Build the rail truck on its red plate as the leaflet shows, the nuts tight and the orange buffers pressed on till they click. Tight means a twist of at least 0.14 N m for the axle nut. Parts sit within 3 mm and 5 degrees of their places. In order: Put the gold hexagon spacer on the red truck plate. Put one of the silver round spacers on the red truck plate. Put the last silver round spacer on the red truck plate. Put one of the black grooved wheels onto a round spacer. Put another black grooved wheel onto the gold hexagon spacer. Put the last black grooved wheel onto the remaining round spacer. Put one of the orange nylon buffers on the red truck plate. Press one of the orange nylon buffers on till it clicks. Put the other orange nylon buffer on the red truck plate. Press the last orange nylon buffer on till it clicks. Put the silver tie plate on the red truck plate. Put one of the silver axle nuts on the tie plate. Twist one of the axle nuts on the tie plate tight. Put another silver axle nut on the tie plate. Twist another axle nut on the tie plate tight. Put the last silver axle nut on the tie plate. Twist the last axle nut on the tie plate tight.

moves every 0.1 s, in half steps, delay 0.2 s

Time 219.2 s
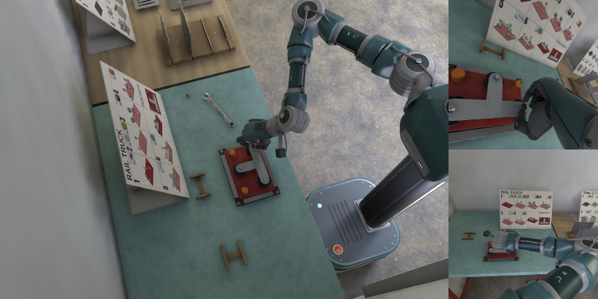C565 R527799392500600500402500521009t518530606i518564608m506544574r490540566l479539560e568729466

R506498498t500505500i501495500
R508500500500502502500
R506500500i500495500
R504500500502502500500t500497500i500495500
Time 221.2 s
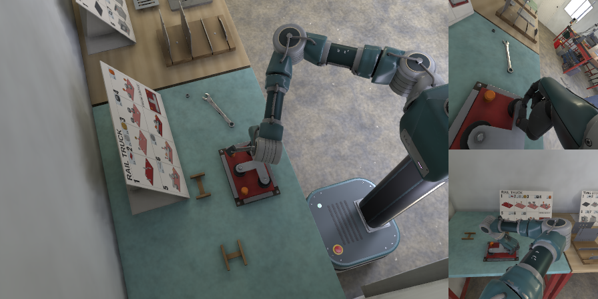C565 R528800392500600500495500600001t518535606i518558607m506544564r490541557l479541552e552728440

Rt500499500i500501500m500499501r501499501l500499501e498484498
R504498498500494500500i500501500e498482498
R502498500500482500500t500498500i500501500e500484502
R500498500500446500500t500497500i500502500
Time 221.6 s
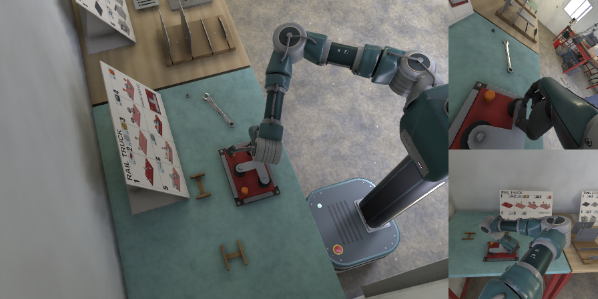C565 R528800392500600500493500600003t518534606i518559608m506544564r491540558l478540552e552726439

R500500502500410500500t500497500i500502499e516474541
R500500502500394500500t500499500i500502499
R502498500500392500500m500500501
R500498500500390502500m500500505r499499502l501499502
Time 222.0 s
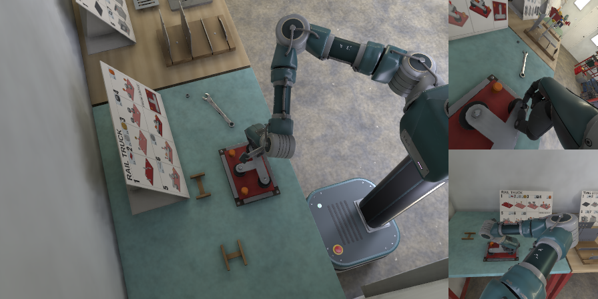C565 R528800392500600500441500581007t518531606i518562607m506543564r491540558l478540553e555721447

R500498500500390502500i500501501m500500506r499501505l501498503
R500498498500390502500m500500506r499501505l500499505
R500498498500392500500m500500505r500500503e572490581
R500498498500398500500m500500504r500500502l500500503
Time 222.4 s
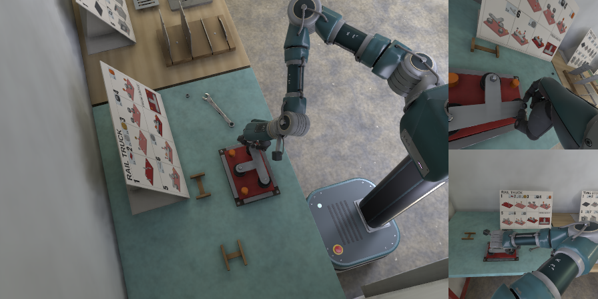C565 R528800392500600500401500513007t518531606i518563608m506543570r490540562l479539556e567719464

R500498498498406500500t499500501r500500502
R500500498498418500500r500500502l501500502
R498498498498434500500r500500502e519484513
R498498498498442500500
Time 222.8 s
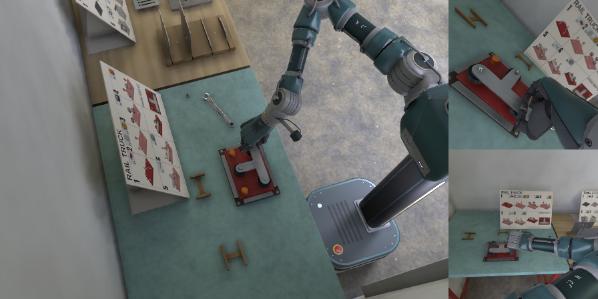C565 R528800392501600501416501446007t517531606i518563608m506543574r490540565l479539559e577717474

R500498498498446500500
R500498498500448502500
R500498498500450502500e494498494
R500498498500450500500e496520498
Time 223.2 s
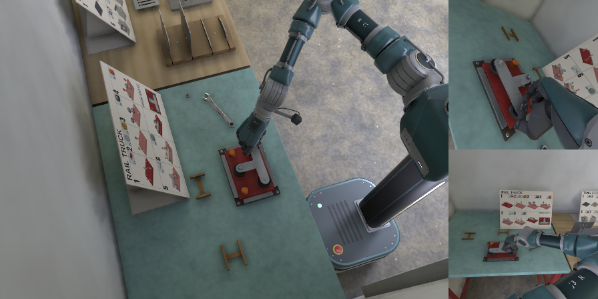C565 R527800391500600500444500417007t517531607i518563608m506543574r490540566l479539560e577712474

R504500498500450500500e498534502
R504500496500448500500e492540496
R504500496500432500500
R506498496500416500500
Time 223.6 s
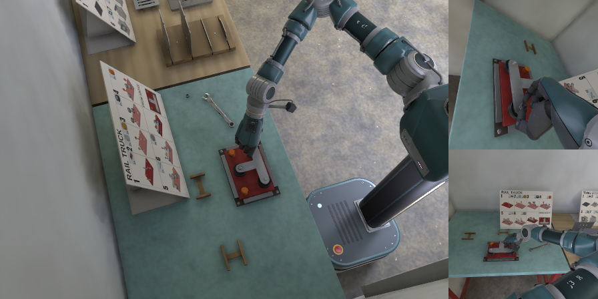C565 R527800391500600501478501402007t517531607i518563608m506543574r490540566l479539560e576718473

R504496494500404500500
R504498496500396500500
R506500496500390500500
R506500496502388500500
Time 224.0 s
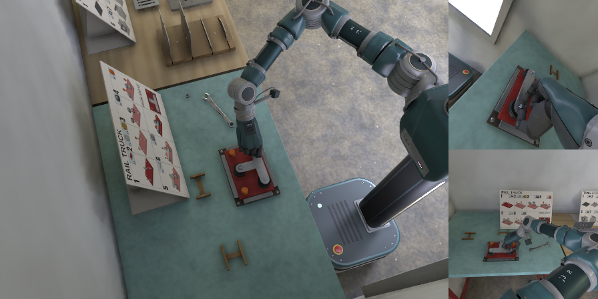C565 R527799391500600500544500410007t517531607i518563608m506543574r490540566l479539560e567723464

R506498498502390500500
R506498500502390500500e454500422
R506500500504390502500e460486424
R504500500504390502500e466482428
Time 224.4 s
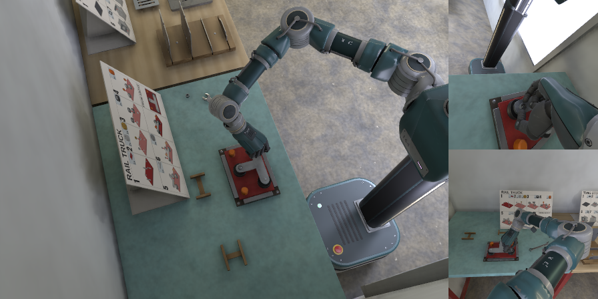C565 R528799390500600498595499470008t517531607i518563608m506543574r490540566l479539560e556725449

R504498502504390502500t500500499
R504498504504390502500e482484451
R502498502504420502500
R500498500502464502500
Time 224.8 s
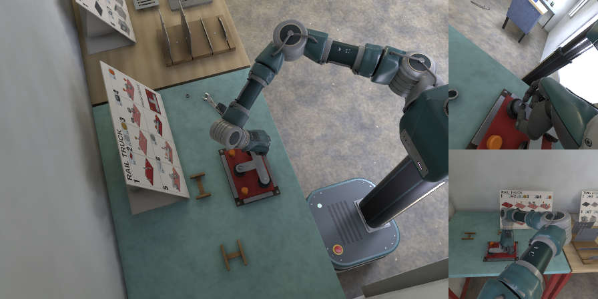C565 R529799391501600499588500548008t517531606i518563608m506543574r490540566l479539560e551721437

hold
hold
hold
hold
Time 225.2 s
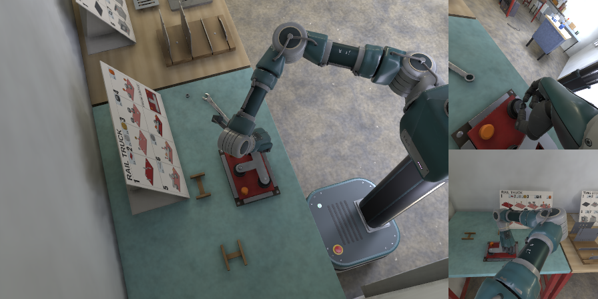C565 R528799391500600499579500562008t517531606i518563608m506543574r490540566l479539560e550721435

R502500500502502502500t500503501i500496500
Rt500504501i500495500
Rt500504500i500495500
R502500500500502500500t500498500i500495500
Rt500499499i500499499
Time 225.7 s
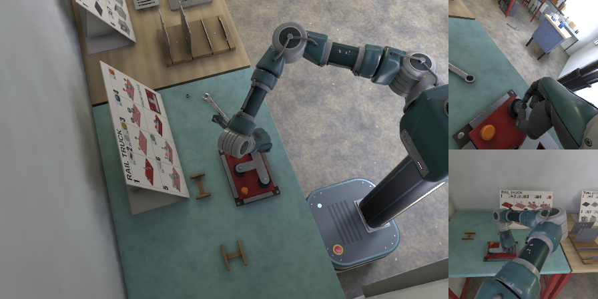C565 R528800391500600500579500561004t517533607i518559608m506543574r490540566l479539560e550721435

R504500500500506500500t501502498i501497497m500500499r500500499l500501499
R502498498500524500500t501507497i501494496m500500497r500500497l500500497
R500498498500548500500t501508496i501493496
R502498498500576502500t501507497m500500497r500500497l501500497e509508528
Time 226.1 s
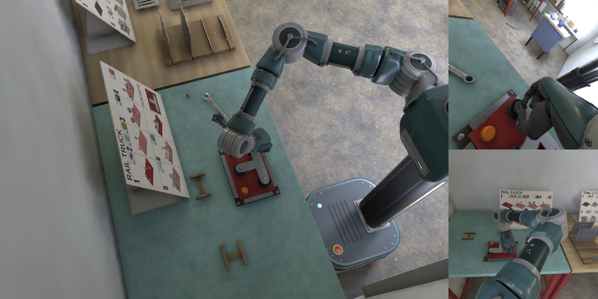C565 R528800391500600500582500557003t517533606i519558607m506543573r490540565l479539559e550721435

R500498498498598502500t501508497i501492497m500500497r500500497l501501497
R500498498498610500500m500500497e525506557
R500498500498614500500m500500497r500500497l500500498
R500498500498614500500m500500497r500500497l500500498
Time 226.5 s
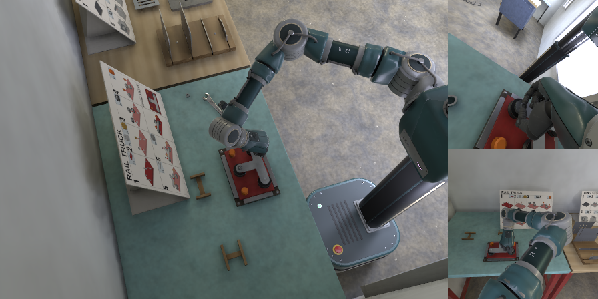C565 R528800391499600501600501501001t517534606i519557607m506543569r490540561l479540555e554723444

R500500500498612502500e550502582
R500500500498612502500m500500497r500501498l500501498
R500498502498612502500
R500498502498612502500e564490573
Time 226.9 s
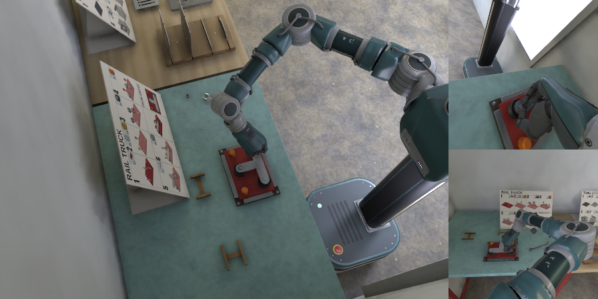C565 R527800391500600501568501427001t517534606i518557608m506543566r490540558l479540553e564723460

R500500502498608502500m500501498r499501499l500501499
R502500502498590502500
R502498502498570502500
R502500502498560502500m500501500r500501499
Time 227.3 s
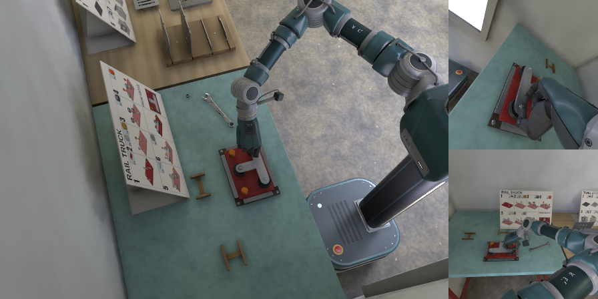C565 R527800391500600501496501400001t517534606i518557608m507544563r490541557l479541552e575721473

R504500502498556502500
R504498502500554502500e506468502
R504500502500554500500
R504500500500554500500
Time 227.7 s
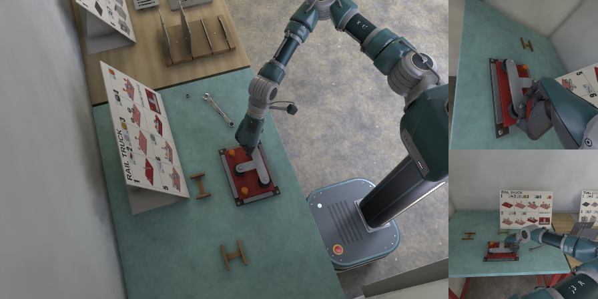C565 R527800392500600500458500409002t517534606i518557608m506545563r490542556l478541551e579720476

R506500500500552502500
R504498500500544502500
R504498500500536502500
R504498500500530500500
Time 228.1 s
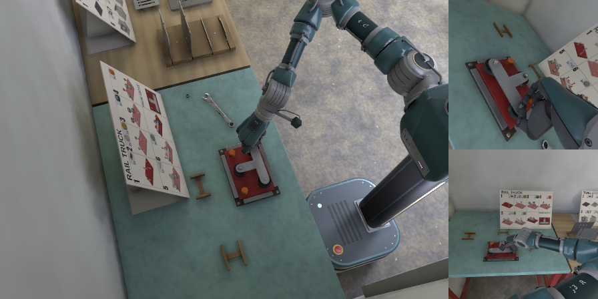C565 R527800392500600501426500433002t517535606i518557608m506545563r490542556l478541551e579718476

R504498500500526500500
R504498500500526500500
R504500500500528500500
R504498498500528502500e487498489
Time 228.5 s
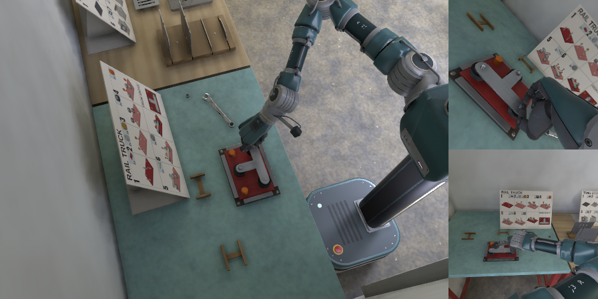C565 R527800392500600500411500454002t517535606i518557608m506545563r490542556l478541551e578720475

R504498498500528502500
R504498500500548500500
R504500500500582498500
R506500500500604500500e432510429
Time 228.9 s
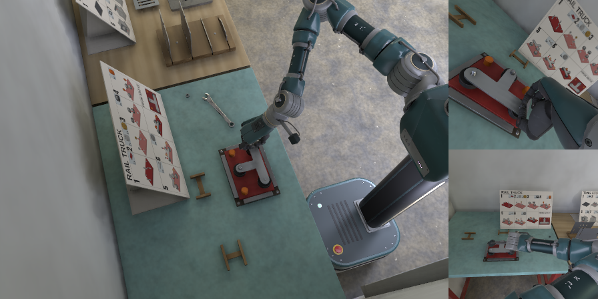C565 R527800392499600500403499475002t517534606i518557608m506545563r490542556l478541551e574721471

R506498498500612500500
R504498498500594500500
R504498498500564500500e466506450
R504498500502544500500
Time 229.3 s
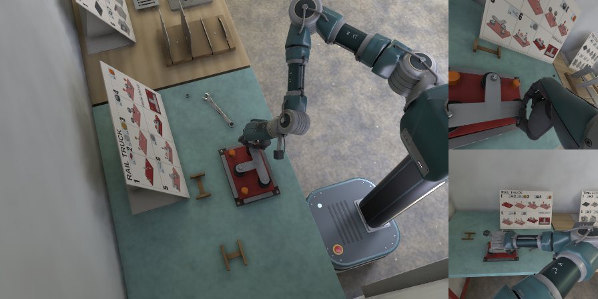C565 R528800392500600500408500539002t517534606i518557608m506545563r490542556l478541551e563723460

R504498500502538500500
R504498498500536500500
R504498498500536500500
R504498498500556500500
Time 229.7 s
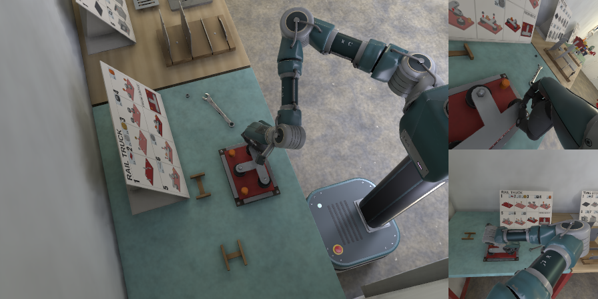C565 R528800392499600500433499574002t517534606i518557608m506545563r490542556l478541551e557725450

R504498498500586500500e480516457
R504498496500576500500e482506459
R504498498500538500500
hold
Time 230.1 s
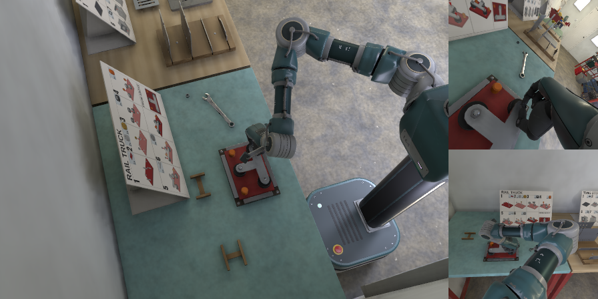C565 R528800392500600501475499597002t517534606i518557608m506545563r490542556l478541551e553728442

hold
hold
R502498498500500500500t501504498i501496498
Rt500499500i500499500
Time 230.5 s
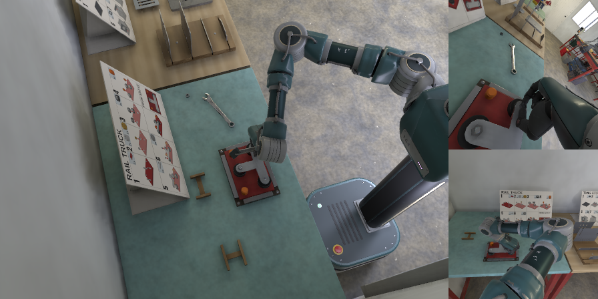C565 R528800392500600500483500599002t517534606i518557608m506545563r490542556l478541551e553728441

R502498500500494500500i500501500
R502498500500482500500t500498500i500502500
R502500500500446502500t500498500i500502499
R500500500500412500500t500497500i500503500e520478545
R500498502502394500500t500497500
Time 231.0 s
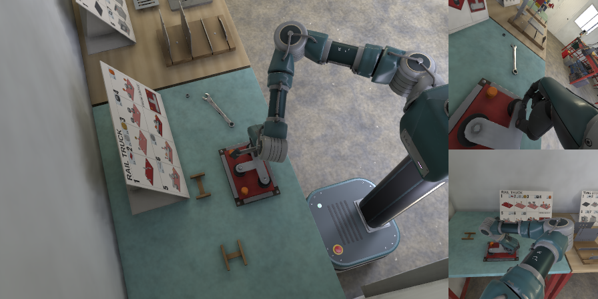C565 R528800392500600500473500596005t517532607i518559608m506545563r490542556l478541551e554727444

R500498500502390500500t500499500i499503500m500500501r500500501l500500501e542472576
R500498500500390500500t500501500m500499505r500500503
R500498498500392500500m500500506r500499503l500498505
R500500498500392500500m500500506r500498507l500499503
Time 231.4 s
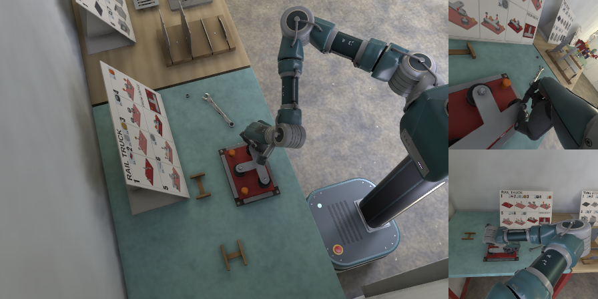C565 R528800392500600501413500550009t517529607i518562608m506545563r490542557l478541552e562721458

R500498498498392500500m500500506l501497504
R500498498498400502500m500499505r500500504l501498503
R502498498498412500500r500500502l501499503
R500498496500424500500r500500502e521464513
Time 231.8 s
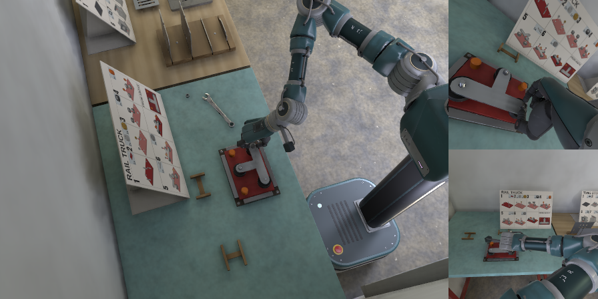C565 R527800392500600501404501473008t517531607i518563608m507544572r490540564l479539556e576720473

R498498496498436500500
R498498498498446500500l500501501
R502500500500452500500m500500501
R500498500500452500500e498494498
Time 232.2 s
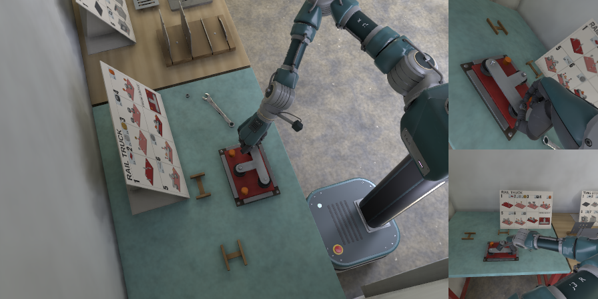C565 R527800392500600501431501428008t517531607i518563608m507544574r490540566l479539558e578714475

R500498496500448500500e496514498
R502498496500446500500e498530502
R504498496500446500500e494536498
R506500498500446500500e488536493
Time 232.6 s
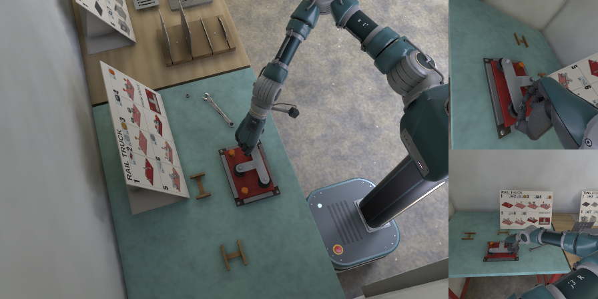C565 R527800392500600501462501408008t517531607i518563608m507543574r490540566l479539559e577716474

R504500496500430500500
R504498496500408500500
R504498494500396500500
R506498494502392500500
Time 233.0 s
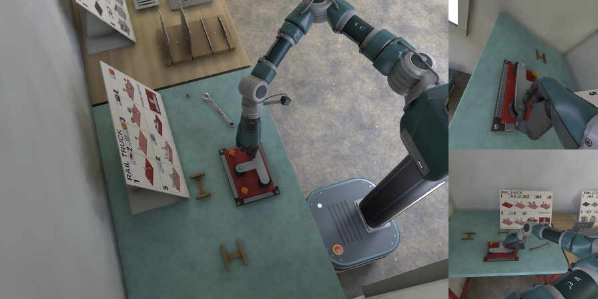C565 R527800392500600501508501400008t517531607i518563608m507543574r490540566l479539559e572722469

R506498496502390500500
R506498498502388500500e444506421
R506500500502390500500
R504500500504390500500e454494418
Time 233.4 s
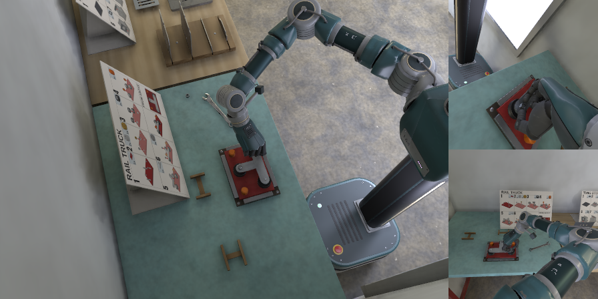C565 R527800391499600499577500436008t517531607i518563608m507543574r490540566l479539559e560725455

R504500500504390502500e460482422
R504498502504390502500
R504498504504388502500e477484445
R502498504504390502500
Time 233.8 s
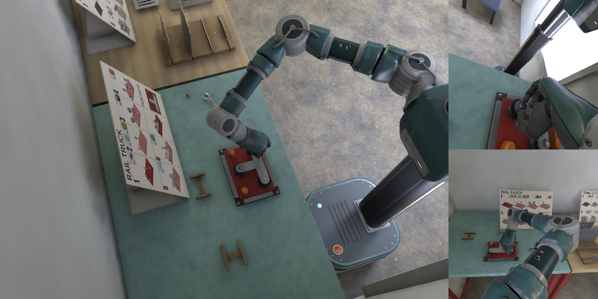C565 R528800391500600499599500511008t517531607i518563608m507543574r490540566l479539559e552723440

R502498502504422502500
R502498502504466502500
R500498500502492502500
hold
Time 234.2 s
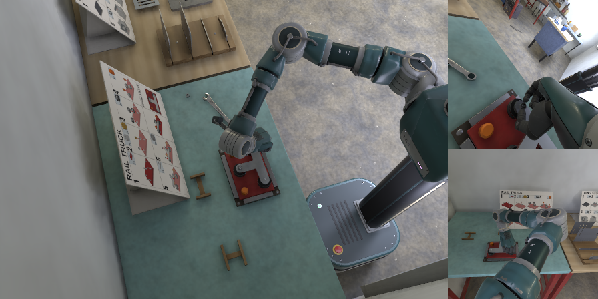C565 R529800391500600500572500569008t517531607i518563608m507543574r490540566l479539559e550721435

Rt500501500i500498500
R502500500t501505500i501495500
Rt500505500i501495500
R502500500500502502500i501494500
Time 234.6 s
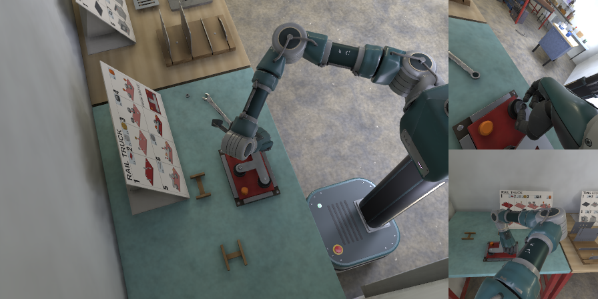C565 R528799391500600500572500570007t517531607i518562608m507543574r490540566l479539559e550721434

Rt500498500i500495500
R502500500500502500500t500500498i500498498
R502500498500504500500t501504497i501496496m500500497r500500498l500500498
R502500498500518500500t501509495i501493495r500500497
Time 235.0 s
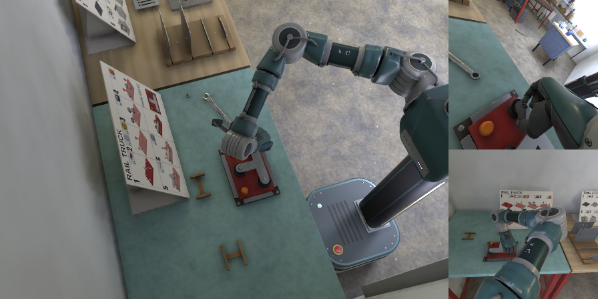C565 R528800391499600500572500569004t517532607i518557609m507544574r490540566l479539559e550721435

R502498498500538500500m500500497l501500497e500502506
R500498498500566500500t501508497i501492497m500500497r500500497
R500498498498590502500m500500497r500500497l501501498
R500498498498604502500m500500497l500500498e518514547
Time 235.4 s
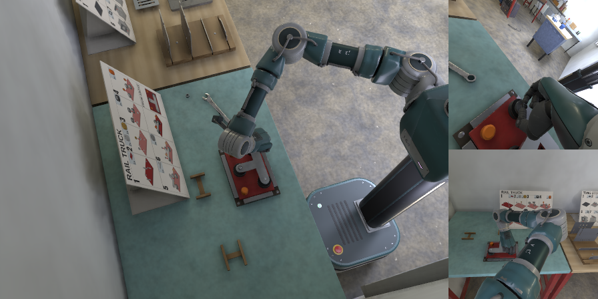C565 R528800391500600501585500553001t517534605i518557607m507544571r490540563l479539557e551722436

R500498498498606500500i502492496m500500497r500500497l500500498
R500498498498606500500e531506565
R500500498498606500500m500500497r500501497l500501498
R498500500498608502500e548498578
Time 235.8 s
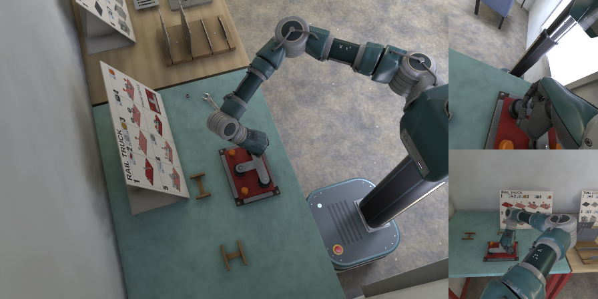C565 R528800391500600501598501481001t517534606i519557608m507544567r490540560l479540554e556724448

R498498500498608502500m500500497r500501498l500501498
R500498502498608502500e558494575
R500500502498606502500
R500498502496598502500m500501499r499501499l500501499
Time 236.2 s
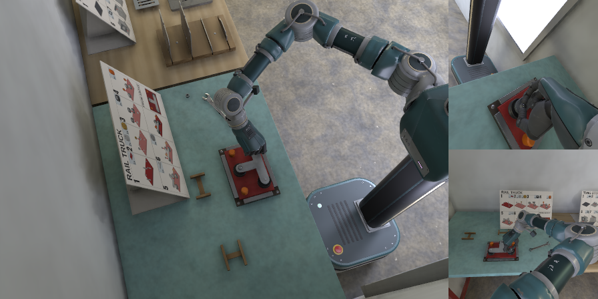C565 R527800391500600501555501417001t517534606i520557608m507544564r490541557l479541552e566723464

R500498502498588502500
R500500502498580502500
R500500502498568502500
R502498502500558502500
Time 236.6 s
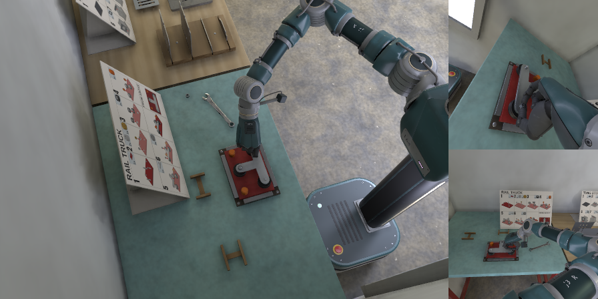C565 R527800391500600501489501401002t517535606i520557608m507545563r490542556l478542551e576721474

R502498502500554502500
R504500500500554502500
R504500500500556502500
R504500500500558500500
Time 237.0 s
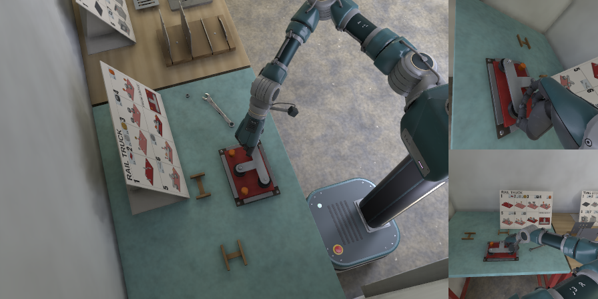C565 R527800392500600501448500415002t518535606i520557608m507545563r490542556l478542551e580721476

R502498500498558500500
R502498500498566502500
R504498500500582502500
R504498500500594500500e444486455
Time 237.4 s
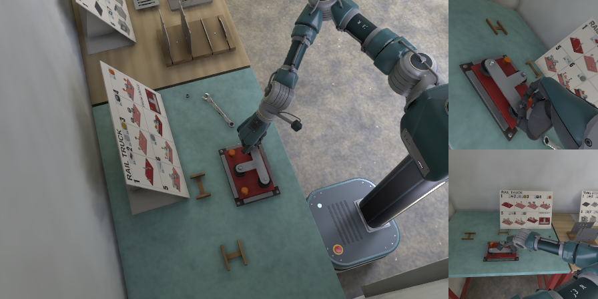C565 R527800392500600500417500444002t517534606i520557608m507545563r490542556l478542551e579723476

R504498500498602500500e431478435
R502498500500606502500
R504498500500608500500e432512417
R504498500500608500500t502507496i500492495r500501499
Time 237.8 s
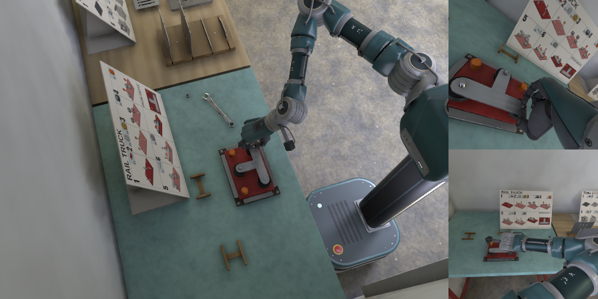C565 R527800392499600500401500511002t517534606i520557608m507545563r490542556l478542551e567722464

R504498498500608500500
R504498498500608498500e461524430
R504498498500608498500e469520437
R504498498500594498500e475502447
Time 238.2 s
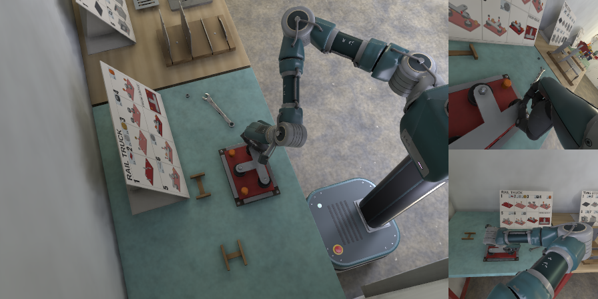C565 R528800392499600500438499578002t518534606i518556608m507545563r490543556l478542551e556727448

R504498498500554498500
R502496498500520498500
hold
hold
